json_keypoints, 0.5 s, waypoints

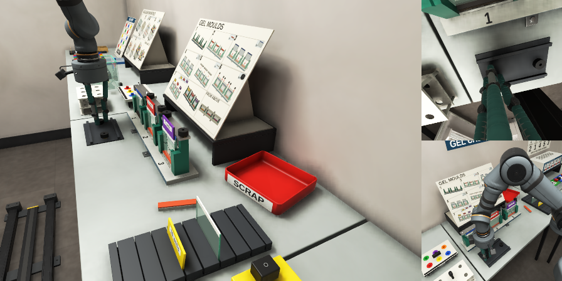R 448 272 24, 0 0 -100, 50 -87 0, 23. Base. Camera 410 -656 399, 40 79 -47, 90 -44 2
{"arm": {"points": [448.3, 272.7, 143.7, 437.5, 291.3, 23.7, 459.0, 253.7, 23.7]}, "base": [0.0, 0.0, 0.000]}

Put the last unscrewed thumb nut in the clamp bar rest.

{"arm": {"points": [448.1, 272.6, 143.7, 433.5, 297.9, 23.7, 462.8, 247.0, 23.7]}}
